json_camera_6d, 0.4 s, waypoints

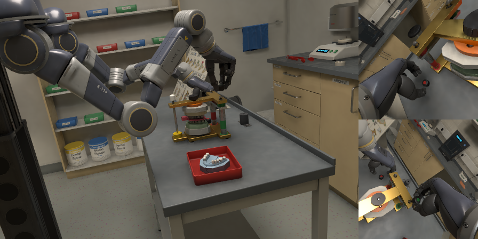R 132 -109 944, 14 94 31, 75 -30 59, 15, tips 15 32 124, 24 62 126, 6 63 125, -10 42 57, -22 41 52. L 108 -40 1157, 13 94 31, -98 7 19, 43, tips 15 -18 125, 24 -76 125, 7 -76 125, -10 -40 66, -21 -39 59. Base. Camera 393, -13 -94 -31
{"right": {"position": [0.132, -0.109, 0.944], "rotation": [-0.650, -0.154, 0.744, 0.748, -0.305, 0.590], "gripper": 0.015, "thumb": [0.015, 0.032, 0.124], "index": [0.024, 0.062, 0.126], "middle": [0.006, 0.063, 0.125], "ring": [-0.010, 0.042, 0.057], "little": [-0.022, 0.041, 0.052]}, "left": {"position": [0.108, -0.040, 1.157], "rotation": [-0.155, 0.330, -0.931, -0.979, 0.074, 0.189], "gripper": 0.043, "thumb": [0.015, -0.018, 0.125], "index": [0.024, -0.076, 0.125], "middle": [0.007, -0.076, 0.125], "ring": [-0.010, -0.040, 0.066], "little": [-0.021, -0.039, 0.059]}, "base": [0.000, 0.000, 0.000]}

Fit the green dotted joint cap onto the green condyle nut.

{"right": {"position": [0.130, -0.101, 0.950], "rotation": [-0.651, -0.158, 0.743, 0.748, -0.303, 0.591], "gripper": 0.001, "thumb": [0.017, 0.045, 0.120], "index": [0.023, 0.055, 0.124], "middle": [0.006, 0.056, 0.122], "ring": [-0.011, 0.043, 0.056], "little": [-0.022, 0.042, 0.051]}, "left": {"position": [0.108, -0.039, 1.157], "rotation": [-0.154, 0.331, -0.931, -0.979, 0.074, 0.188], "gripper": 0.043, "thumb": [0.015, -0.018, 0.125], "index": [0.024, -0.076, 0.125], "middle": [0.007, -0.076, 0.125], "ring": [-0.010, -0.040, 0.066], "little": [-0.021, -0.040, 0.059]}, "base": [0.000, 0.000, 0.000]}
